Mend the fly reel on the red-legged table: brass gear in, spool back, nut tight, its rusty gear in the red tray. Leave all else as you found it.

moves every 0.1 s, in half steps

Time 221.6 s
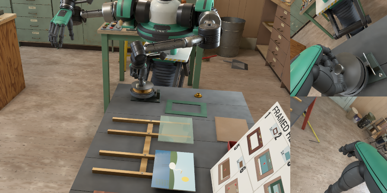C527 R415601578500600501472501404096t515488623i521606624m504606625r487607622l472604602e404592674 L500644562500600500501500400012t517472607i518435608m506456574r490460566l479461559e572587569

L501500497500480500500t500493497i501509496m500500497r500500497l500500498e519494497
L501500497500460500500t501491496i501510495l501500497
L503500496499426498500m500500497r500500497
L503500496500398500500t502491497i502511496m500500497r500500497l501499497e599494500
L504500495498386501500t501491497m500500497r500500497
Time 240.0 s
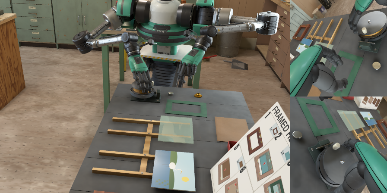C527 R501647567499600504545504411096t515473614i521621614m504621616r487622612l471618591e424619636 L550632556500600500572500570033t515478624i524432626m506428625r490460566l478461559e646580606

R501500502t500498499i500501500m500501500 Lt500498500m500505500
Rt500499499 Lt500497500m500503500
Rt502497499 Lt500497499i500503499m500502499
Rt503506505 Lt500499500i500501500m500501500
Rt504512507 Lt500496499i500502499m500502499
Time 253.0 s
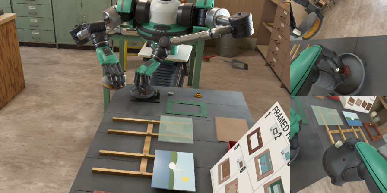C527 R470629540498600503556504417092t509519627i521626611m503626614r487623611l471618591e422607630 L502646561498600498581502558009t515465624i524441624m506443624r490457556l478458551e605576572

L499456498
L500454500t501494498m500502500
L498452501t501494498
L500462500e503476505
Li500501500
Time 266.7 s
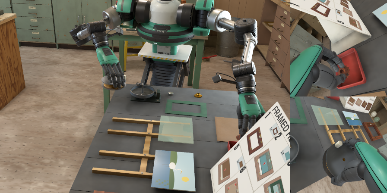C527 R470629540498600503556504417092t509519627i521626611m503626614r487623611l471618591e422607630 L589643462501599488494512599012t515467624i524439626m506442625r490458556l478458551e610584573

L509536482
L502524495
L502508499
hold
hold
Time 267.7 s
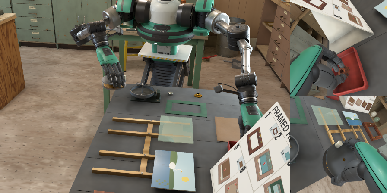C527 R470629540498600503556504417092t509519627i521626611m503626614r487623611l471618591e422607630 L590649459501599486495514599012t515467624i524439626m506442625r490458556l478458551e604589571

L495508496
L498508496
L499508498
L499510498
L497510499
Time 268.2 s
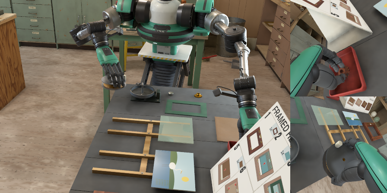C527 R470629540498600503556504417092t509519627i521626611m503626614r487623611l471618591e422607630 L589652458501599486495514599012t515467624i524439626m506442625r490458556l478458551e601591571

L500508500
L500508500
L501510502
L501510502
L500510500
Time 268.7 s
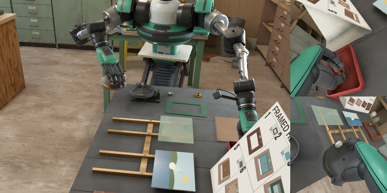C527 R470629540498600503556504417092t509519627i521626611m503626614r487623611l471618591e422607630 L590654458501599486495514599012t515467624i524439626m506442625r490458556l478458551e600592571

L500498500t500488496i498509497m500503499r500499499
hold
hold
hold
hold
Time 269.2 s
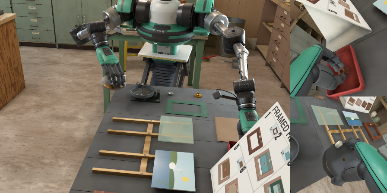C527 R470629540498600503556504417092t509519627i521626611m503626614r487623611l471618591e422607630 L590654458501599486495514599012t514467624i523439626m506442625r490457556l478458551e600592571

hold
Lt501492498i499506498
Lt500498499i500502499m500501499
L498498501500502500500t500501500i500499500m500499500
Lt500501500i500498500m500498500
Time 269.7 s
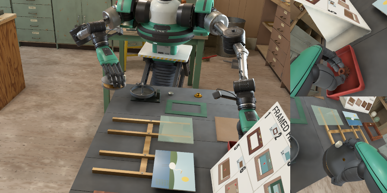C527 R470629540498600503556504417092t509519627i521626611m503626614r487623611l471618591e422607630 L589654458501599486495514599015t514469624i523438626m506441625r490457556l478458551e600592571

Lt500501500i500498500m500498500
Lt500502500i500497500m500497500
Lt500505500i500495500m500494500r500501502l500501502
Lt501504500i500496500r500502504
Li500498500m500496500l501502505
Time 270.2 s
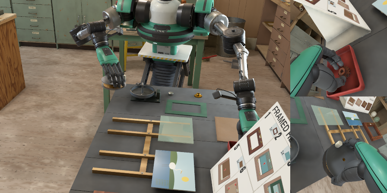C527 R470629540498600503556504417092t509519627i521626611m503626614r487623611l471618591e422607630 L589654458501599486495514599025t514473624i523433626m506434625r490459558l478459553e600592571

Lr500501506l501501503
L501496502
L501478502l500500502
L501458502r500500502
L499444507r500500502l500500502
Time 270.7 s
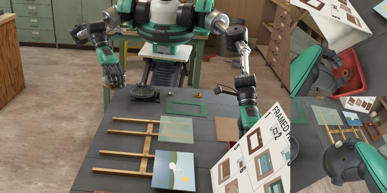C527 R470629540498600503556504417092t509519627i521626611m503626614r487623611l471618591e422607630 L589648458501599486495514599026t515473624i523433626m506433625r490459564l478461557e602590571

L499442519500502500500r500500502l500500502
L492454549502514499500
L487470579504528498500
L484482601504536498500e603476558
L479488615504540500500e596484567
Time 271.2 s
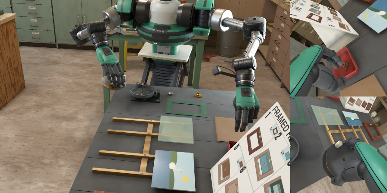C527 R470629540498600503556504417092t509519627i521626611m503626614r487623611l471618591e422607630 L586639476500599487516513598026t515473624i523433626m506433625r490459566l478461559e623582580

L476492621504542500500e583490567
L476490621504542500500e573498570
L476492621506540499500
L478496620506540499500
L478498620506542499500
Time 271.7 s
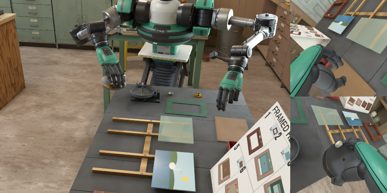C527 R470629540498600503556504417092t509519627i521626611m503626614r487623611l471618591e422607630 L580637508497599490550510586026t515473624i523433626m506433625r490459566l478461559e642582599

L478500620506542499500
L476502621506542499500
L476504621506542499500
L477506619505540497500
L477506619505540497500
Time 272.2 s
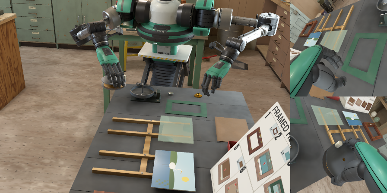C527 R470629540498600503556504417092t509519627i521626611m503626614r487623611l471618591e422607630 L573638540497600494578506562026t515473624i523433626m506433625r490459566l478461559e651584616

L477508619506542499500
L479510618506540499500e514508552
L481516605506538499500e511510542
L483522588504534500500e507508530
L488530558504522500500e504502516
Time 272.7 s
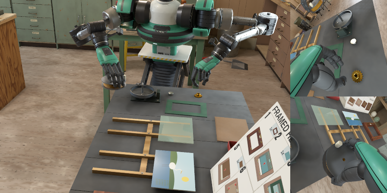C527 R470629540498600503556504417092t509519627i521626611m503626614r487623611l471618591e422607629 L568643567497600498594503533026t515473624i523433626m506433625r490459566l478461559e654586629

L494534528e502500504
L498524510e501500497
Le502500499
L500500500
hold
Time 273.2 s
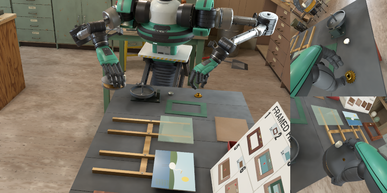C527 R470629540498600503556504417092t509519627i521626611m503626614r487623611l471618591e422607630 L567647569498600499595503532026t515473624i523433626m506433625r490459566l478461559e655586629

L500502500
L504514498
L507526496
L507530496
L504530498
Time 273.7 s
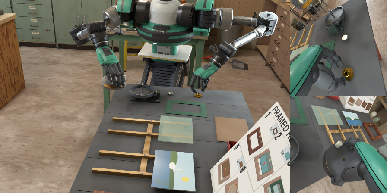C527 R470629540498600503556504417092t509519627i521626611m503626614r487623611l471618591e422607630 L569652569498600500595502532026t515473624i523433626m506433625r490459566l478461559e654586628

L500528500
L500524500
L501514502
hold
hold
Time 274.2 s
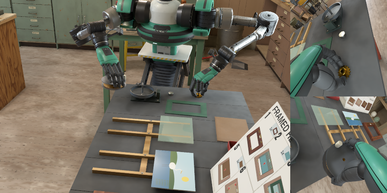C527 R470629540498600503556504417092t509519627i521626611m503626614r487623611l471618591e422607630 L569657569498600500595502532026t515473624i523433626m506433625r490459566l478461559e654586627

hold
Lt500496500i500506500m500505500
L499498498t500491500
Li500506500m500505500
L500498500t500497500i500505500m500505500
Lt500501500i500502499m500502500
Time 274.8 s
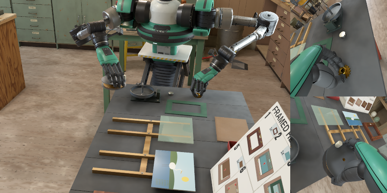C527 R470629540498600503556504417092t509519627i521626611m503626614r487623611l471618591e422607630 L569656568498600500595502532014t515467625i524438626m506439625r490459566l478461559e654586627

Lt501495498i499504498m500501499l501500500
Lt502488497i499506498m500502498r500500497l501500498
Lt502484495i499507498m500504498
Lt502487496i499508498r500500497l501500497
Lt502488496i498511497m500503499r500500497
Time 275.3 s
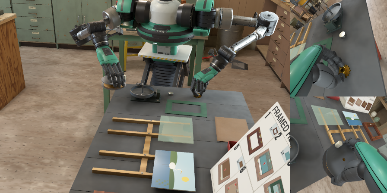C527 R470629540498600503556504417092t509519627i521626611m503626614r487623611l471618591e422607630 L569656568498600500595502532010t514464623i524437626m506443623r490459563l479460557e654586627

Ll500500498
Li498512496r500500497l500500498
Ll500500498
L500492500r500499497l500499498
L500478500
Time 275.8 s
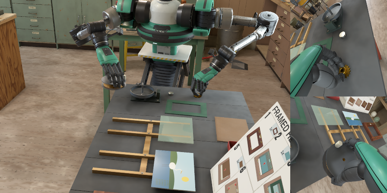C527 R470629540498600503556504417092t509519627i521626611m503626614r487623611l471618591e422607630 L569656568498600500595502532009t514465624i524438626m506444623r490459559l479460553e654586627

L501466502
L501462502t504488497r499499498l500499498
L500462500
L498464501
L500474500
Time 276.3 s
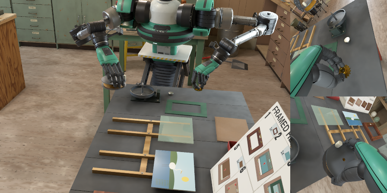C527 R470629540498600503556504417092t509519627i521626611m503626614r487623611l471618591e422607630 L569646569497600499595503532009t515465624i524438626m506444623r490458556l478459551e655585630

hold
hold
hold
hold
L481490499500498500500
L457480496500494500500
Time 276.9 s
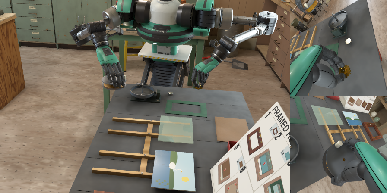C527 R470629540498600503556504417092t509519627i521626611m503626614r487623611l471618591e422607630 L567644568497600500595503532009t515465624i524438626m506444623r490458556l478459551e655585629

L428468488500490500500
L406462480500486500500
L390458477497484499500
L383458480497484499500e437470377
L382462490498484501500t503487495m500500501r500499499e426464385
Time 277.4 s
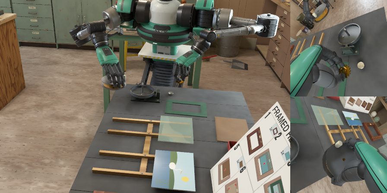C527 R470629540498600503556504417092t509519627i521626611m503626614r487623611l471618591e422607630 L542635564498600499590502543009t515465624i524438626m506444623r490458556l478459551e644582602

L385468497498486501500e414466396
L385480500500486500500e401476403
L384488494498484501500e391476413
L389500491498484501500
L402510491499486503500
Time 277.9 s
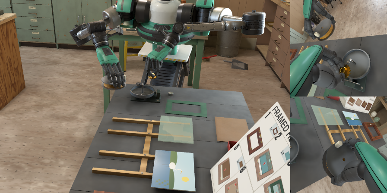C527 R470629540498600503556504417092t509519627i521626611m503626614r487623611l471618591e422607630 L511630562499600499583502555009t515465624i524438626m506444624r490457556l478459551e617574577

L438524494
L471530497
L492522498t504488496i498513496m500501499
hold
hold
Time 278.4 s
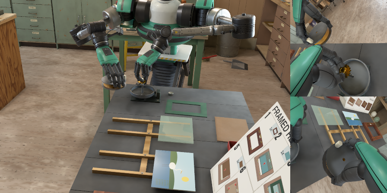C527 R470629540498600503556504417092t509519627i521626611m503626614r487623611l471618591e422607630 L502636561498600499581503558009t515465624i525438626m506445623r490457556l478459551e608577573

hold
L503500501
L506502499
L506506499
L504508500
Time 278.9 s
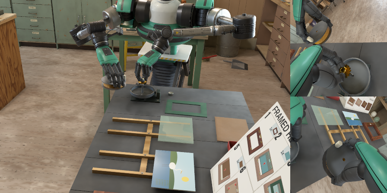C527 R470629540498600503556504417092t509519627i521626611m503626614r487623611l471618591e422607630 L503636561497600499581503558009t515465624i525438626m506445623r490457556l478459551e609577573

L503510501
L501510502
L500510500
L500510500
L500510500i496513495m500499500
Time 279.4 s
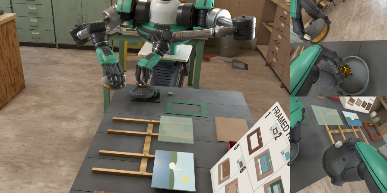C527 R470629540498600503556504417092t509519627i521626611m503626614r487623611l471618591e422607630 L503639561498600499581503558009t515465624i525438626m506445623r490457556l478459551e609579573

L501510502
L501510502
L501510502e497498499
L500510500
L500510500
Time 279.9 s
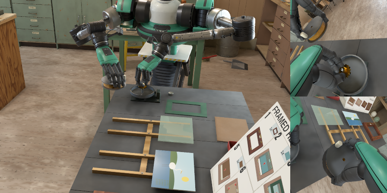C527 R470629540498600503556504417092t509519627i521626611m503626614r487623611l471618591e422607630 L503642561498600499581503558009t516465624i523438626m506444623r490457556l478459551e608579573

L500510500
L500510500
L500510500
L500510500
L500510500t502488497
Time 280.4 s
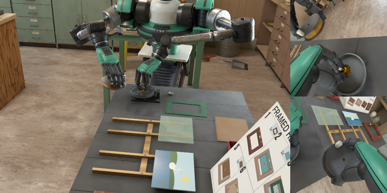C527 R470629540498600503556504417092t509519627i521626611m503626614r487623611l471618591e422607630 L503645561498600499581503558010t516465624i523438626m506444623r490457556l478459551e608581573

L500510500
L502510499
L502510499
L500510500
L501510502t501487496i499512497m500502500
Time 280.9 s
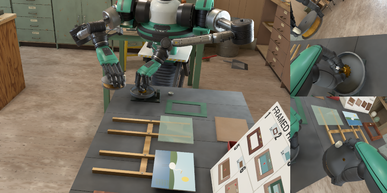C527 R470629540498600503556504417092t509519627i521626611m503626614r487623611l471618591e422607630 L503648561498600499581503558010t516466624i523438626m506444623r490457556l478459551e608583572

L503510501
L502510499
L500498500
hold
hold
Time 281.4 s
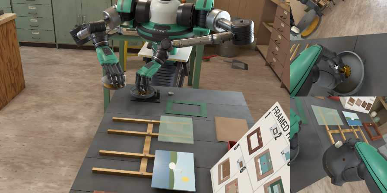C527 R470629540498600503556504417092t509519627i521626611m503626614r487623611l471618591e422607630 L503649561498600499581503558009t514465624i524438626m506445623r490457556l478459551e608583572

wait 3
Lt503490496i498511496
Lt501496499i499504499
Lt500501500i500499500m500499500
Lt500501500
Lt500501500i500498500m500497500
Lt500502500i500498500m500497500
Lt500504500i499495500m500495501r500500501
Lt500506500i499495499m500492501r500501502l501502503
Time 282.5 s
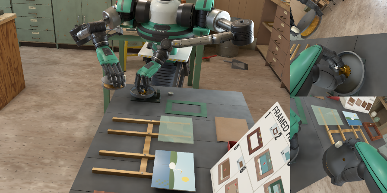C527 R470629540498600503556504417092t509519627i521626611m503626614r487623611l471618591e422607630 L503649561498600499581503558016t514469624i524434627m506442623r490457556l478459551e608583572

Lt501505500i500497499m500492501r500502506l501502505
Li500500499m500494501r500501504l500501504
Lr500503504l500500502
L500484500r500501505l500500502
L500462500
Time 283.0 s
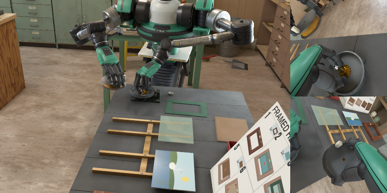C527 R470629540498600503556504417092t509519627i521626611m503626614r487623611l471618591e422607630 L503648561498600499581503558026t515474624i524432625m506433625r490461563l478460556e608583572

L501444502r500499503
L503436501l500500502
L515440499499498498500
L532448497501496497500
L567468494502494499500l501500501e560484532
